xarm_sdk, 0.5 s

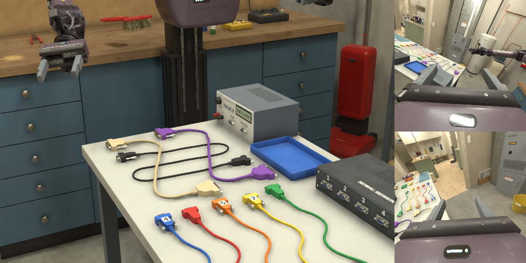R 606 -641 224, 87 -39 -29, -44 -89 -11, 72. L 471 100 334, 33 -94 -7, -91 -34 24, 110. Camera 1857 -855 564, -84 39 -38, 43 90 -3
right.set_servo_cartesian([606.4, -640.8, 223.8, -158.4, -71.8, -46.9])
right.set_gripper_position(557)
left.set_servo_cartesian([470.8, 99.8, 334.1, 107.1, -75.7, 3.0])
left.set_gripper_position(850)

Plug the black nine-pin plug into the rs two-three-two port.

right.set_servo_cartesian([648.0, -658.9, 222.9, -155.0, -63.6, -70.2])
right.set_gripper_position(495)
left.set_servo_cartesian([470.8, 99.9, 334.0, 106.7, -75.8, 3.3])
